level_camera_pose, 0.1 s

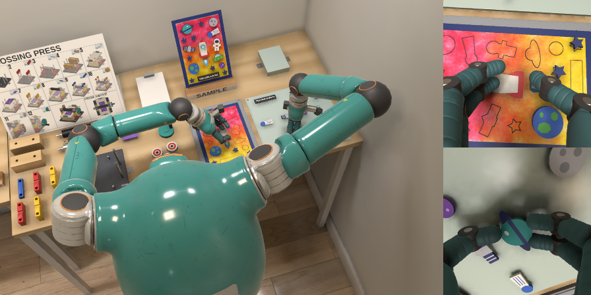R 195 1371 927, 0 100 1, -24 1 -97, 24, tips 0 -24 130, 12 17 130, -12 19 130. L -46 1334 886, 55 82 17, 28 1 -96, 29, tips 0 22 145, 12 -21 146, -12 -28 150. Base. Camera 1381, -4 85 53, 100 4 0
R549843482500600501476501403024t500500500i500500500m500500500 L489833472555582517528501404029t500500500i500500500m500500500 B500500500

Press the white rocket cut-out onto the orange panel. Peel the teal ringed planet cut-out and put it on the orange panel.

R549843482500600501476501403009t500504499i500496499m500497499 L489833471556581516528501404027i500499500m500506497
